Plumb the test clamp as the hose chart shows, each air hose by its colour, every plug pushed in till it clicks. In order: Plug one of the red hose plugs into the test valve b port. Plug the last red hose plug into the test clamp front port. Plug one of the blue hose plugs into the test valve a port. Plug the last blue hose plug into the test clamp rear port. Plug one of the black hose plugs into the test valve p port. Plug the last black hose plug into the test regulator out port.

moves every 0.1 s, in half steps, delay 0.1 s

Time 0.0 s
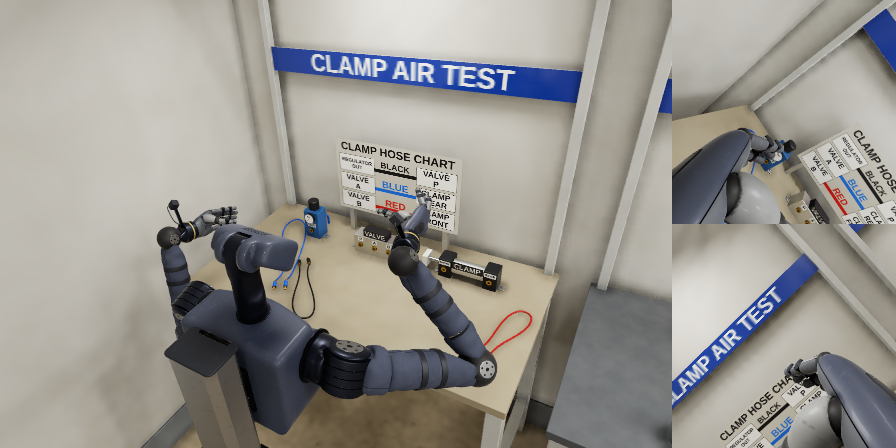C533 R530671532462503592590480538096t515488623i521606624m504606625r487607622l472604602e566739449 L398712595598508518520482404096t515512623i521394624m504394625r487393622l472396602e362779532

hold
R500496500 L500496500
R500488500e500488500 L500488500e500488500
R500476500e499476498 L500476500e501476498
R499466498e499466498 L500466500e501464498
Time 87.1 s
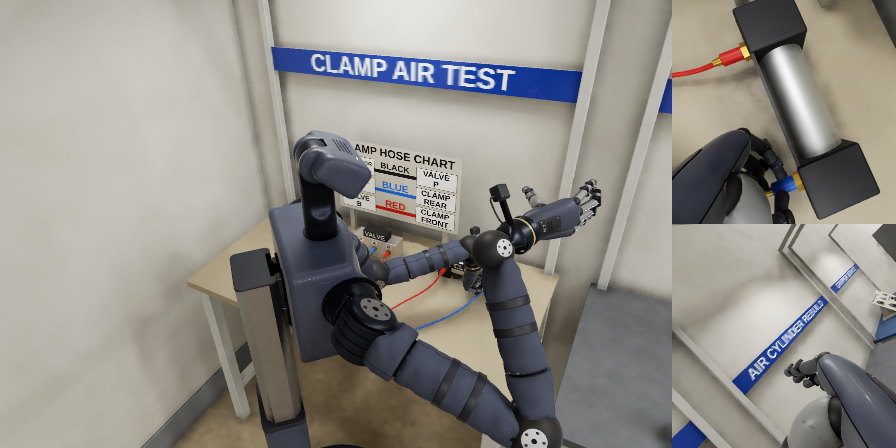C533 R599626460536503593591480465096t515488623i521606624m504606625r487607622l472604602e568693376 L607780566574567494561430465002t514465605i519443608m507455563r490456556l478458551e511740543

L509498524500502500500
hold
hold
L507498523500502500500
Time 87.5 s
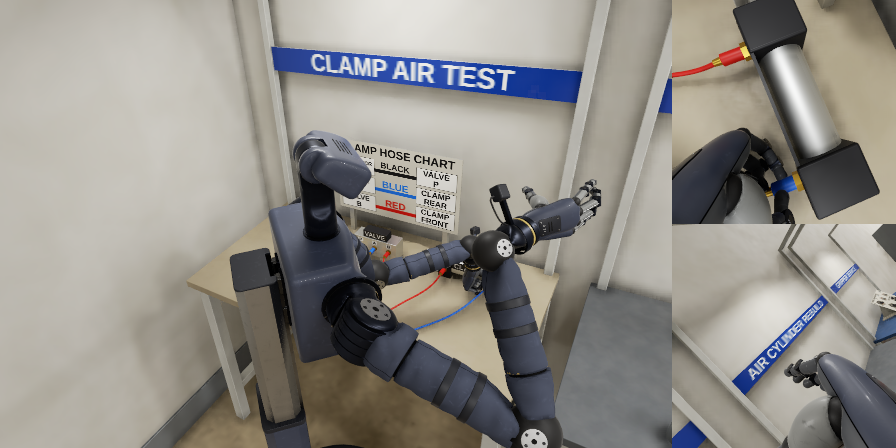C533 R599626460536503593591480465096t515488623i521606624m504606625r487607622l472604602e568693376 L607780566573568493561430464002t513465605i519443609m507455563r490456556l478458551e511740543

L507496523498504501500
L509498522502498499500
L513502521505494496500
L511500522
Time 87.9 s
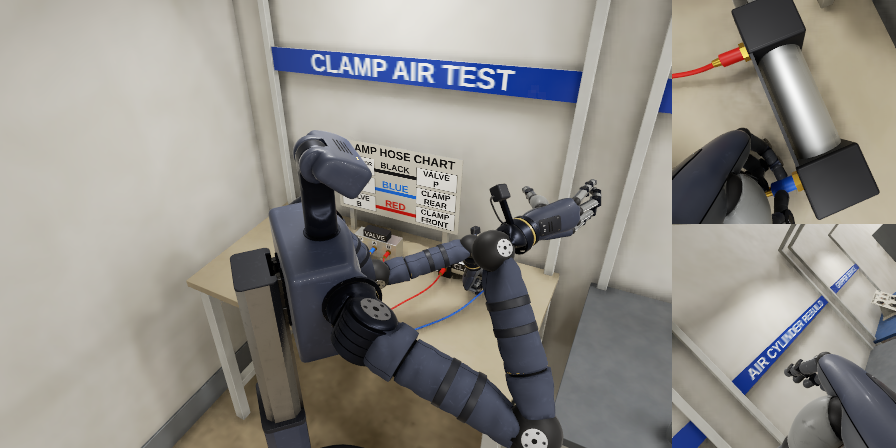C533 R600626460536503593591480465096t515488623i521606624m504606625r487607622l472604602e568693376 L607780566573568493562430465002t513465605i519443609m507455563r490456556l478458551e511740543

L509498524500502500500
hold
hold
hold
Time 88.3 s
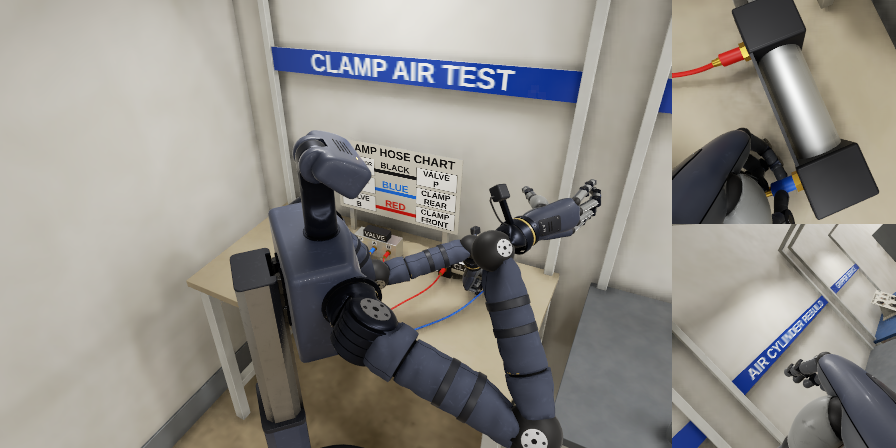C533 R600626460536503593591480465096t515488623i521606624m504606625r487607622l472604602e568693376 L607780566573568493562430465002t513465605i519443609m507455563r490456556l478458551e511740543

L505500511503502497500
L502502501505504496500
L503504495503504497500
L502504491
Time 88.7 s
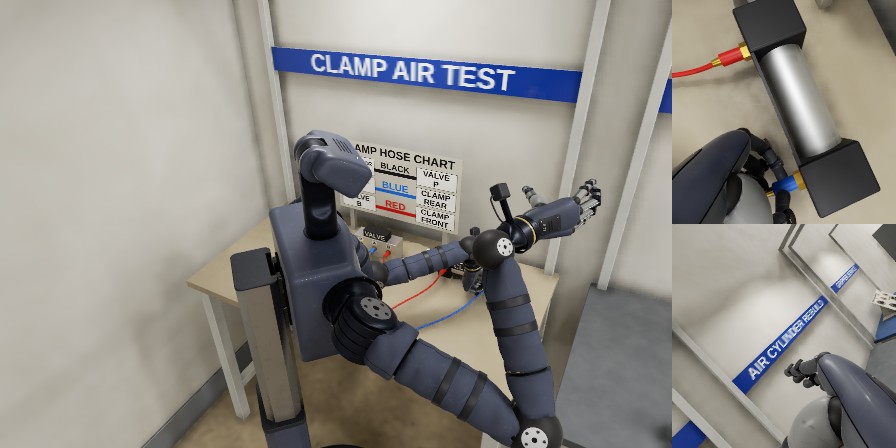C533 R600626461536503593592480465096t515488623i521606624m504606625r487607622l472604602e568693376 L607780566574567493560429462002t515466606i519443609m507455563r490456556l478458551e510741542

L500502492
L502502493500502500500
R501500498 L502502493
hold
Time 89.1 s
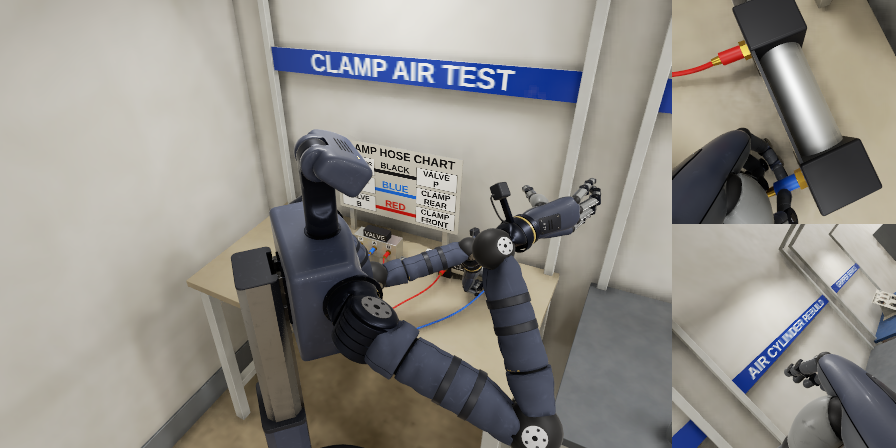C533 R600626461536503593592480465096t515488623i521606624m504606625r487607622l472604602e569693376 L607780565574566493559429462002t516466606i519443609m507455563r490456556l478458551e509741542

Lt502488494i502513492
L503502495t500496498i500505498
L503502495t500501500i501499500
L501502498t500502500i500498500
L502500499t500504501i500497500
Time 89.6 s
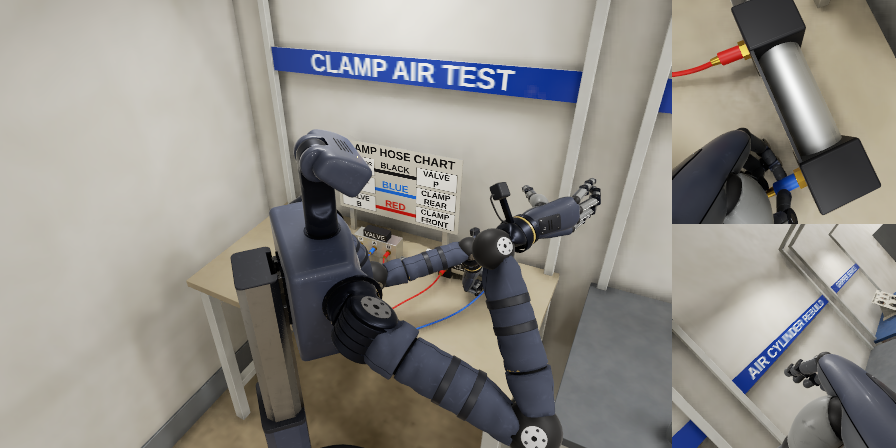C533 R600626461536503593592480465096t515488623i521606624m504606625r487607622l472604602e568693376 L607780565574566493559429461003t516466606i519442609m507455563r490456556l478458551e510741542

L491488498t500505501i500497500e490502507
L478474496t500509501i499491499m500501505r500502504l500502504
L469466495502502499500t501504500i499491498m500502507r500501503l500501503
L467462489502504499500i499495499m500501508r500502506l501502506
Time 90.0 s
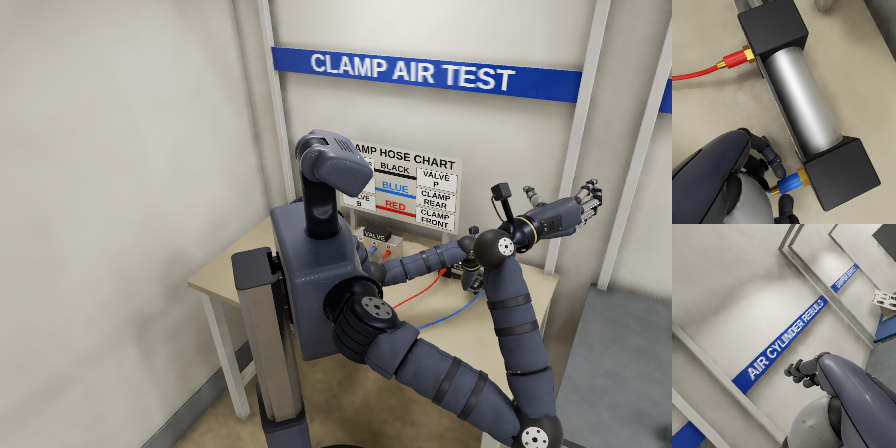C533 R600626461536503593592480465096t515488623i521606624m504606625r487607622l472604602e568693375 L605778565574566492559429461011t516472607i519437609m507455564r490457556l478459551e508742543

L467458481503512497500i499500500m500500506r500501503l501501504
L467454473507522496500m500500504l500500503
L466446464508530493500m499500503r500500502l500500502e460512519
L466442458509536489500e457508532
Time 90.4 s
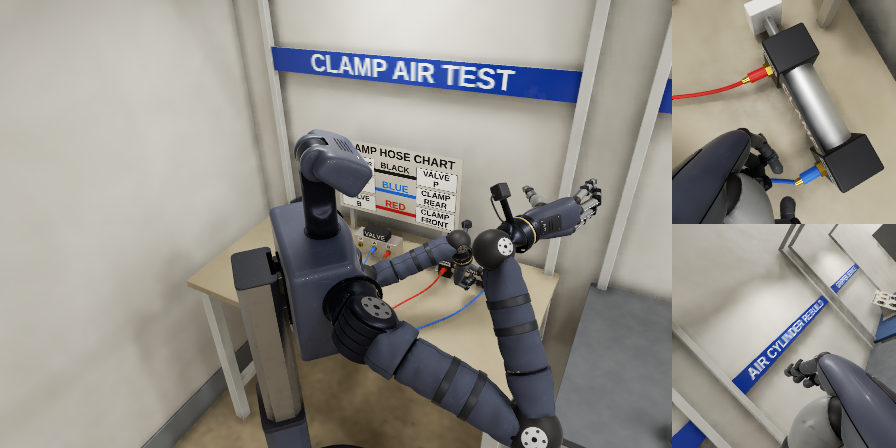C533 R600626461536503593592480465096t515488623i521606624m504606625r487607622l472604602e568693375 L598768560575565488554430454015t517474607i517432608m507456572r490459562l478461557e501745543

L466446456509538489500m500500501r500500502e459506531
L470452457507536489500r500500502l501500501e467504523
L477462465503528491500
L486472475502520493500r500500502
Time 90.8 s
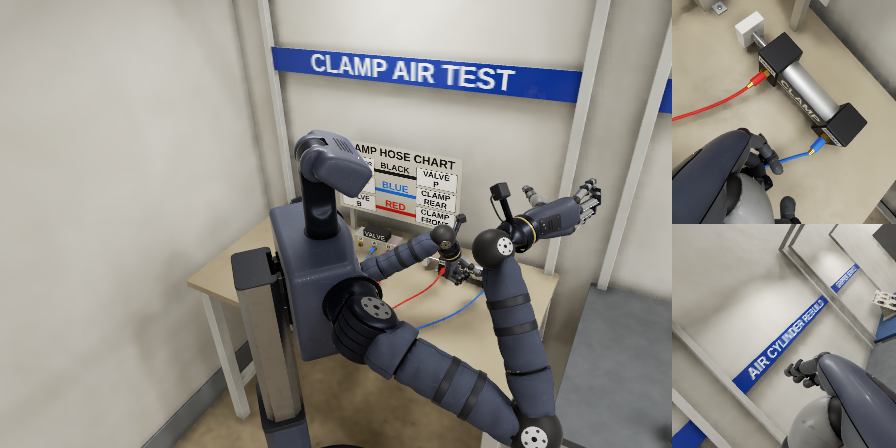C533 R600626461536503593592480465096t515488623i521606624m504606625r487607622l472604602e568693376 L591756551574561472534430437014t517474607i517432608m506457574r490459564l478461559e493746549

L492486488r500501501l500500501
L497496497500504500500r500501501
hold
hold
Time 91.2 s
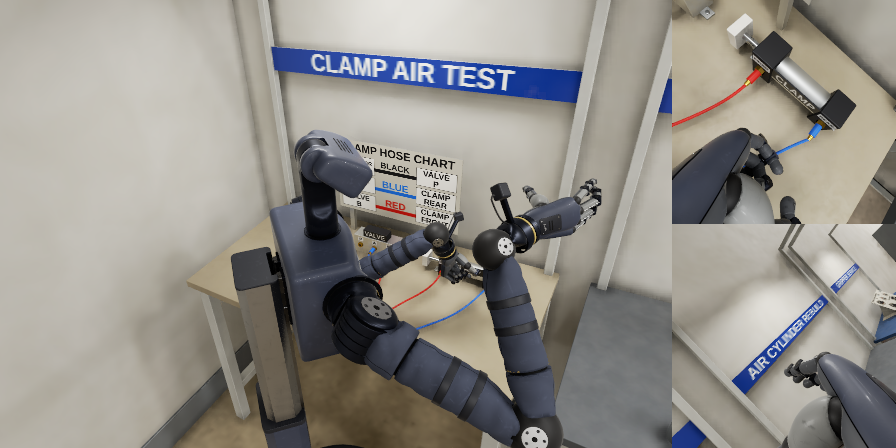C533 R600626461536503593592480465096t515488623i521606624m504606625r487607622l472604602e568693376 L588753547573559466525430434014t517474607i517432608m506457574r490460566l479461560e490747550

hold
L500498500
R500490500e500490500 L500490500e498488501
R500474500e500474500 L500474500e498472501
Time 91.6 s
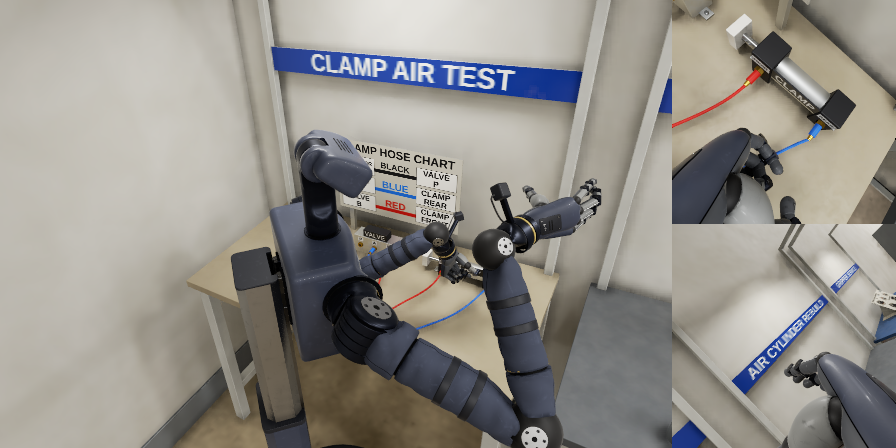C533 R600626461536503593592480465096t515488623i521606624m504606625r487607622l472604602e568693376 L588752547573559466525430434014t517474607i517432608m506457574r490460566l479461560e491747550

R498458501e500458500 L500458500e500460500
R498450501e502450501 L500450500e504456501
R498448501e505450503 L500448500e504456501
R500454500e503454503 L500452500e502458499
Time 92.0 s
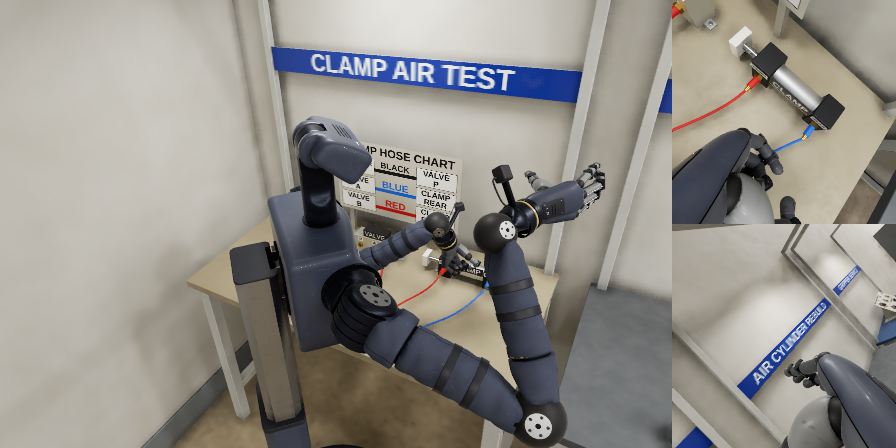C533 R600616461536503593592480465096t515488623i521606624m504606625r487607622l472604602e569685376 L589743547573559466525430434014t517474607i517432608m506457574r490460566l479461560e491739550

R500460500e500460500 L500460500e498458501
R500470500e494468495 L500472500e492460500
L498488501e491476498
hold
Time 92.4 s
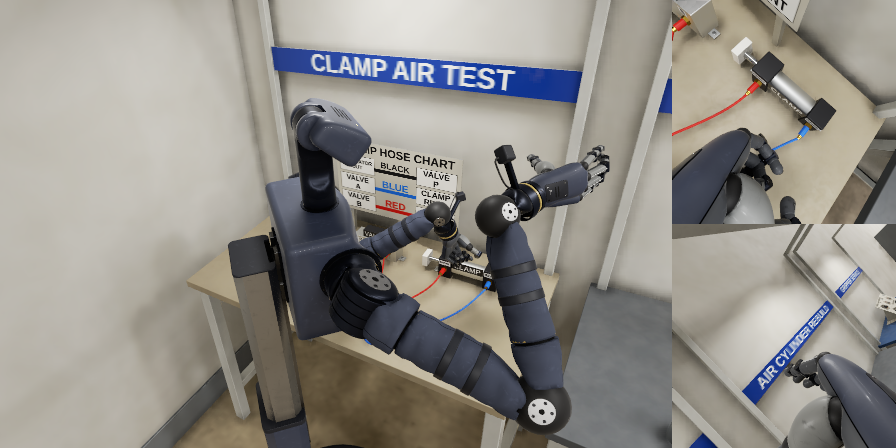C533 R600609461536503593591480465096t515488623i521606624m504606625r487607622l472604602e569676376 L589735547573559466525430434014t517474607i517432608m506457574r490460566l479461560e491730550

R500500500
hold
hold
L480504510502494501500
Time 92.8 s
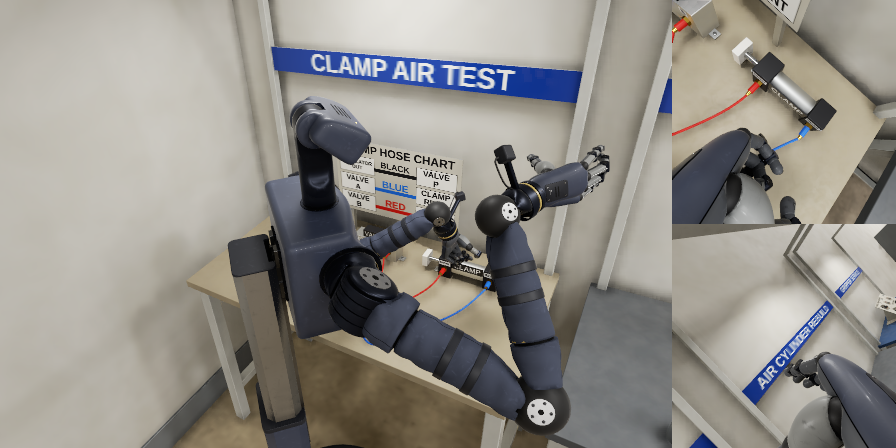C533 R600609461536503593592480465096t515488623i521606624m504606625r487607622l472604602e568676376 L589735547573559466526430434014t517474607i517432608m506457574r490460566l479461560e490729550

L454512522507488502500
L435520534512480505500
L423526542514474506500
L416528546518468505500e424506504
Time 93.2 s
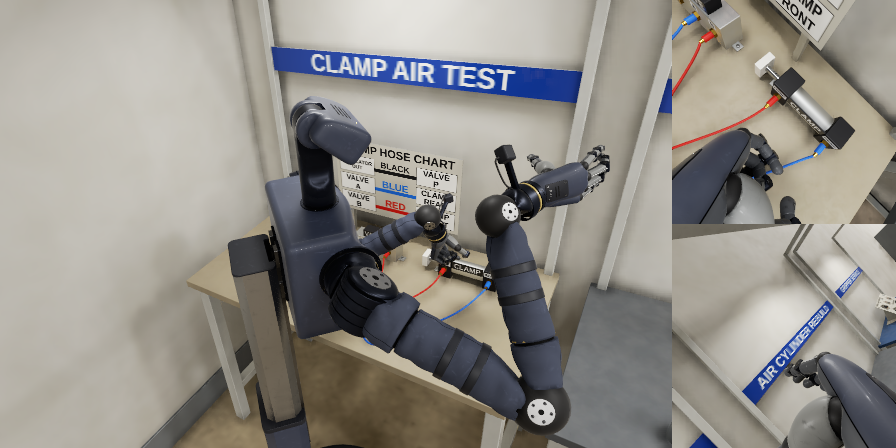C533 R600609461536503593592480465096t515488623i521606624m504606625r487607622l472604602e568676376 L578739553575563478535435433014t517474607i517432608m506457574r490460566l479461560e483730550

L416528548521466502500e421502503
L418528548523464501500e427506478
L418530548522464504500e431512439
L418530546522466504500e437510431
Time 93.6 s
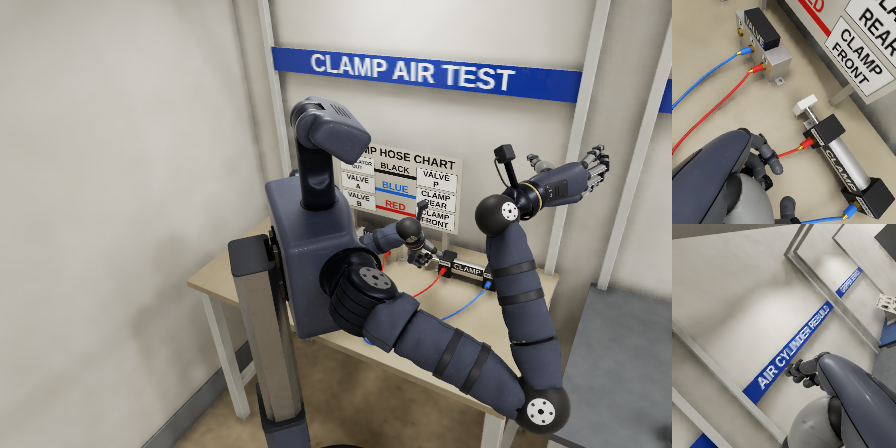C533 R600609461536503593592480465096t515488623i521606624m504606625r487607622l472604602e568676376 L560745565576565507553446435014t517474607i517432608m506457574r490460566l479461560e466731549

L418530546521466506500e441500457
L416528548519468509500
L416528548516470512500
L416530548514470512500
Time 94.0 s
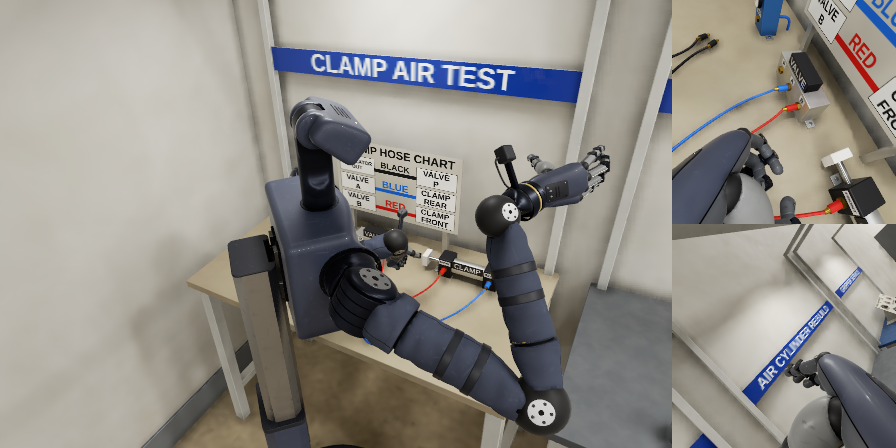C533 R600609461536503593592480465096t515488623i521606624m504606625r487607622l472604602e568676376 L541751576567566534570458442014t517474607i517432608m506457574r490460566l479461560e453732539

L418530546512472513500
L417528544508474514500
L417528544505474515500e473494475
L415528545503474516500
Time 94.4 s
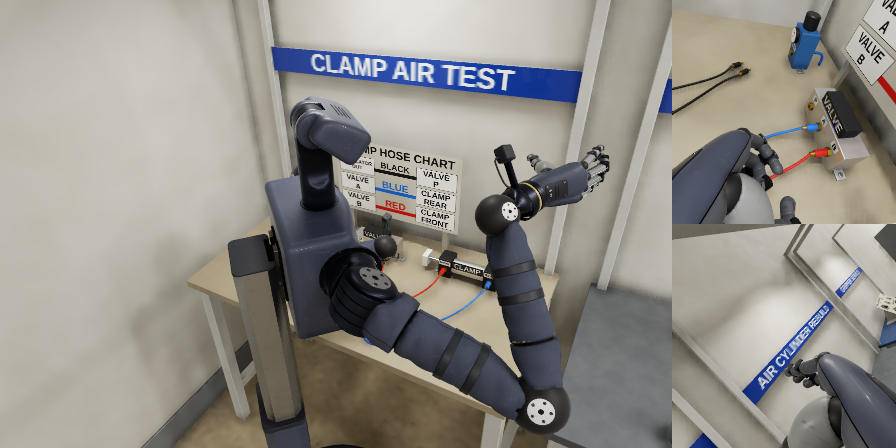C533 R600609461536503593592480465096t515488623i521606624m504606625r487607622l472604602e568676376 L523757587551568552584470455014t517474607i517432608m506457574r490460566l479461560e444729536

L415528545501474516500
L415528545498474515500
L415528545494476516500
L415528543493476517500e485492511
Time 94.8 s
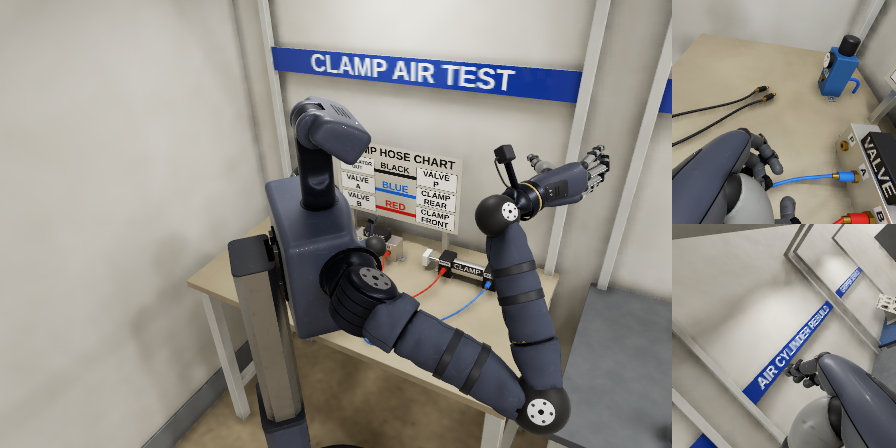C533 R600609461536503593592480465096t515488623i521606624m504606625r487607622l472604602e568676376 L503764597532574559594480473014t517474607i517432608m506457574r490460566l479461560e439728533

L415528545492476515500e486492517
L413528545488476514500e490494514
L413528543486476515500e494494516
L415526543486476515500e506502506
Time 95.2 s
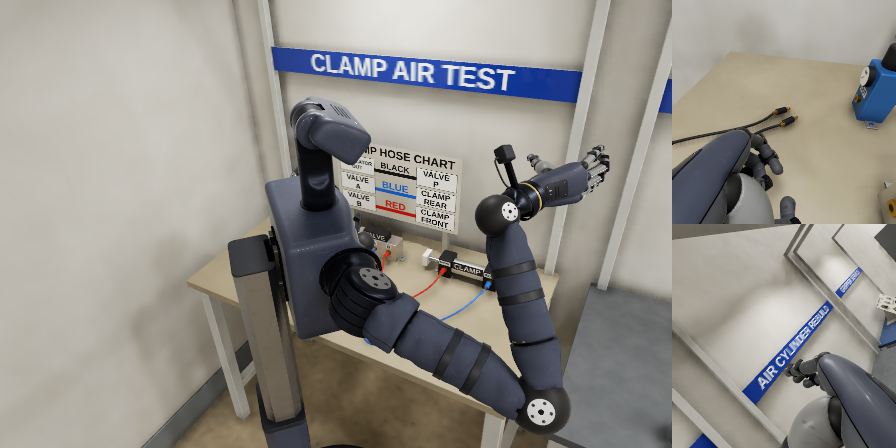C533 R600609461536503593592480465096t515488623i521606624m504606625r487607622l472604602e568676376 L483771607513581557599490491014t517474607i517432608m506457574r490460566l479461560e435726535

L415526543483474513500e517508501
L416528540480474510500
L420524539480476508500e517504520
L436518532483482507500e521508514
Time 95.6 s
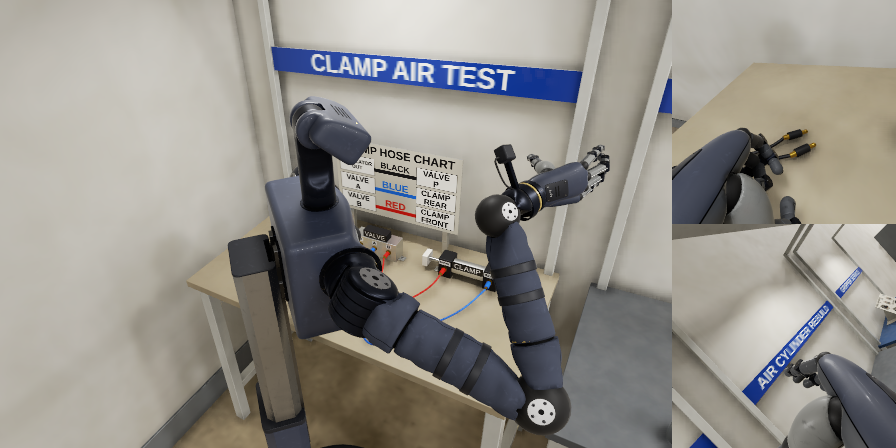C533 R600609461536503593592480465096t515488623i521606624m504606625r487607622l472604602e568676376 L464777615496588546599499511014t517474607i517432608m506457574r490460566l479461560e437727537

L456514522489488505500e518506511
L478508511495492504500
L492502502
L499498498500500500500
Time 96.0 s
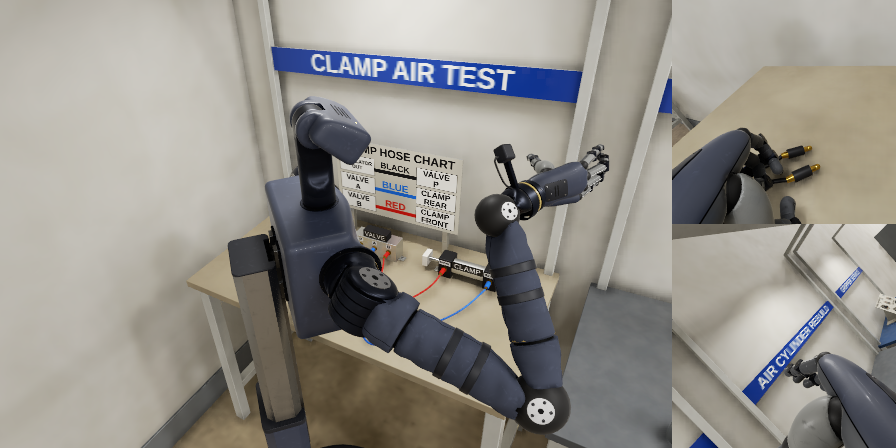C533 R600609461536503593592480465096t515488623i521606624m504606625r487607622l472604602e568676376 L456780619489591539598503519014t517474607i517432608m506457574r490460566l479461560e441728540

hold
L499502502
L493510511
L485516519
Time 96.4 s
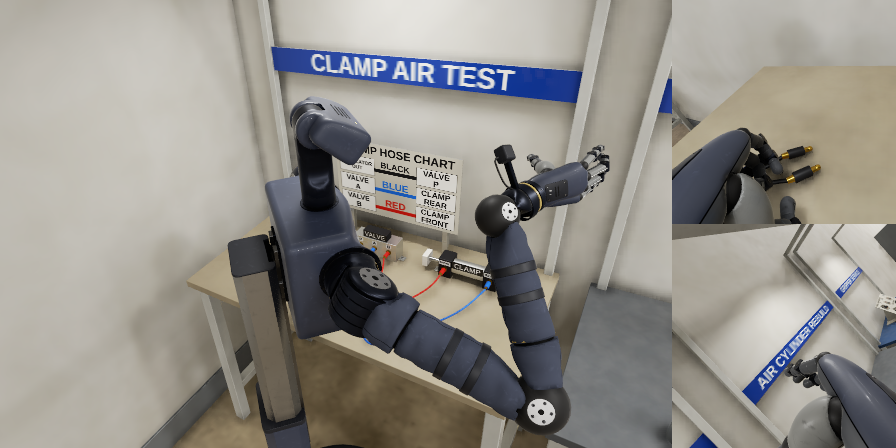C533 R600609461536503593592480465096t515488623i521606624m504606625r487607622l472604602e568676376 L455780619490591539598503519014t517474607i517432608m506457574r490460566l479461560e440728540

L484518522
L483518520501502502500
L488520510
L492522500
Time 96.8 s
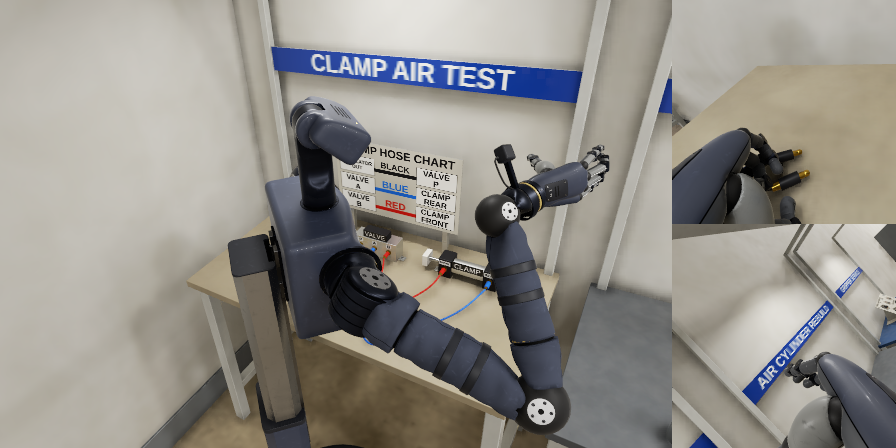C533 R600609461536503593592480465096t515488623i521606624m504606625r487607622l472604602e568676376 L452784624489591539598504518014t517474607i517432608m506457574r490460566l479461560e441727542

L493520498
L491516498
L493514498
L496512499
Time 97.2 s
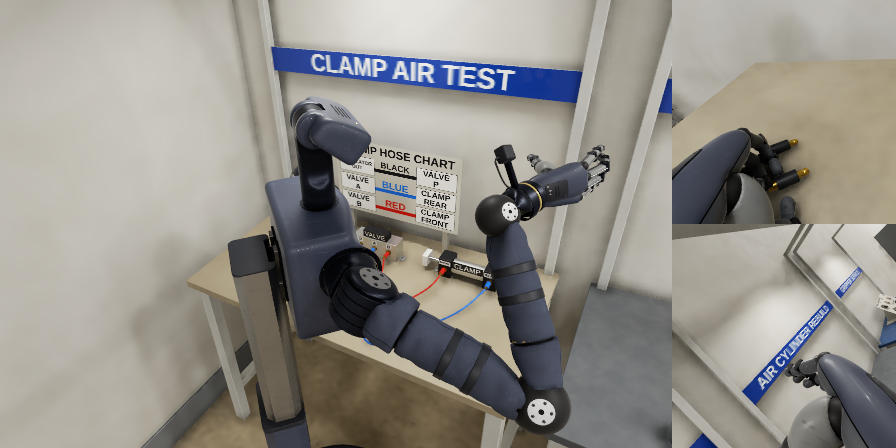C533 R600609461536503593592480465096t515488623i521606624m504606625r487607622l472604602e568676376 L450788623489591539598504518014t517474607i517432608m506457574r490460566l479461560e441727542

L498508499
hold
hold
hold
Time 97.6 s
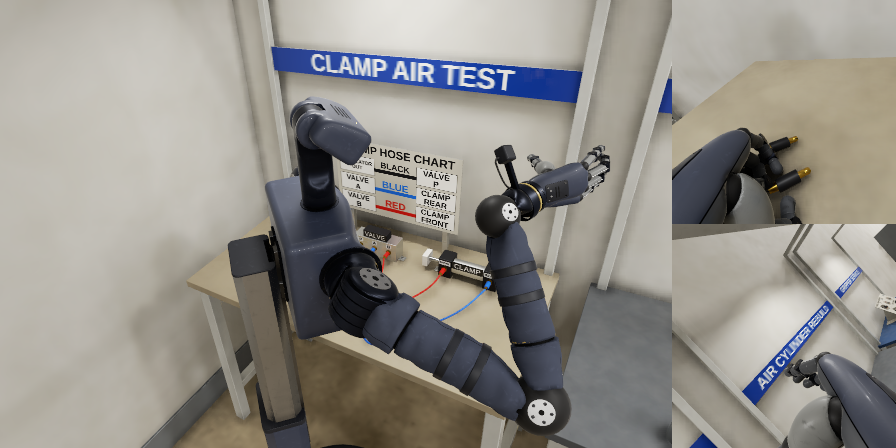C533 R600609461536503593592480465096t515488623i521606624m504606625r487607622l472604602e568676376 L450789623489591540598504518014t518474606i517432608m506457574r490460566l479461560e441727542

Lt500496500i501504500
Lt500495500i501505500
L498502501i501505500
Li500505500
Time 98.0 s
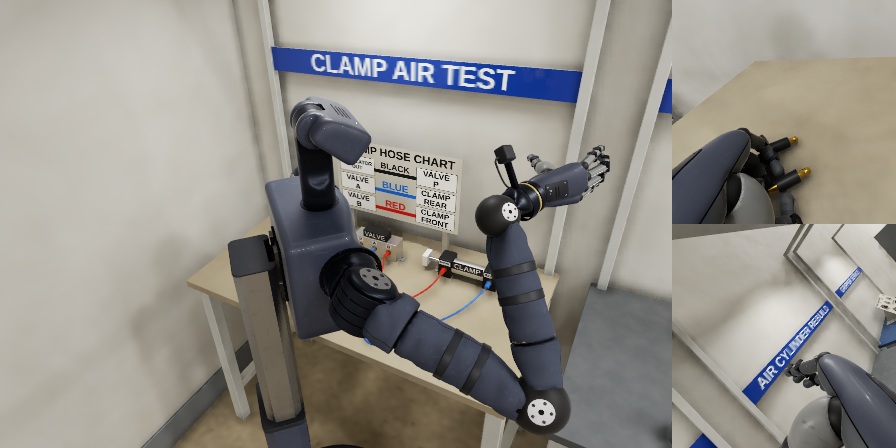C533 R600609461536503593592480465096t515488623i521606624m504606625r487607622l472604602e568676376 L450789623489591540598504518009t518470606i518436608m506457574r490460566l479461560e441727542

Li500505500
Lt499499501i500505500
Lt499498501i500503500
Lt500499499i501503498
